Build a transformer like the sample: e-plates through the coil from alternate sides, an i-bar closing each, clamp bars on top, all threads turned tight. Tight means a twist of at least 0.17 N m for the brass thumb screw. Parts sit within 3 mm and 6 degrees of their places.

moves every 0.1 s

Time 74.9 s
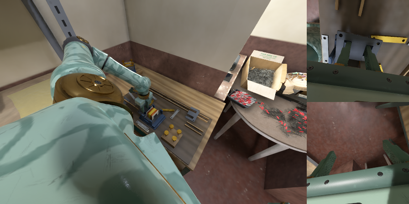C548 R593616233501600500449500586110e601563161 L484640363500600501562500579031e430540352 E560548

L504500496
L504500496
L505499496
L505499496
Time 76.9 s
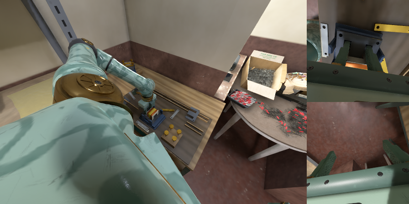C548 R593616233501600500449500586110e601563161 L490640358501600501562499579037e432542354 E560548

L498490501
L493495504
L488499509
L483500513499500499500
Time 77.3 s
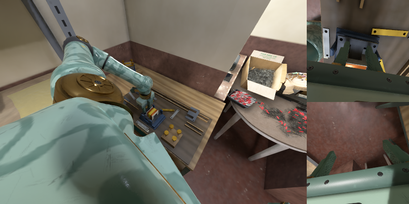C548 R592616233501600500449500586110e601563161 L487638361501600501562499579037e430539352 E560548

L483500513
L486500511499500499500
L491503506
L496510502
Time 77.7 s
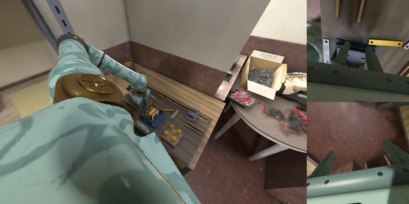C548 R593616233501600500449500586110e601563161 L481639365502600499562499579037e427537351 E560548

L500511499
L502506498
L505501496
L508499494
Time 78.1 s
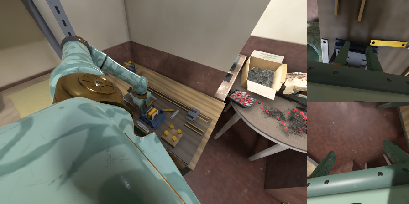C548 R593616233501600500449500586110e601563161 L482642364502600499562499579037e429539352 E560548

L509499493
L510499492
L509500493
L506500495
